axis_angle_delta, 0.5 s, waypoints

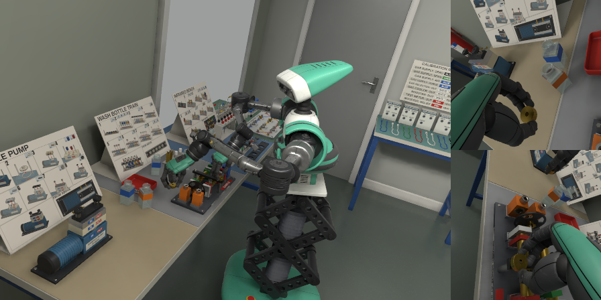R 342 112 93, 1 0 -100, 69 72 0, 12, tips 11 34 123, 24 65 125, 5 58 123, -10 43 56, -22 42 51. L 502 331 136, 0 1 -100, -87 -49 0, 18, tips 14 -29 124, 23 -63 125, 6 -63 125, -11 -43 56, -22 -42 51. Base. Camera 255 1543 882, 5 -91 -42, -98 -14 17

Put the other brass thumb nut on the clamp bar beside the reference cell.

right position: -0.5 0.4 0.1; rotation: 0.00 0.02 -1.00 21.5; gripper: 0.0; thumb: 1.5 1.8 -0.6; index: -0.2 -1.2 -0.4; middle: 0.0 0.1 0.0; ring: 0.0 0.0 0.0; little: 0.1 -0.1 0.1
left position: -0.1 0.1 0.0; rotation: -0.72 -0.70 -0.06 0.1; gripper: 0.3; thumb: 0.3 -2.3 -0.8; index: -0.1 1.3 -0.5; middle: 0.0 0.9 -0.4; ring: 0.0 0.0 0.0; little: 0.0 0.0 0.0
base: 0.0 0.0 0.0
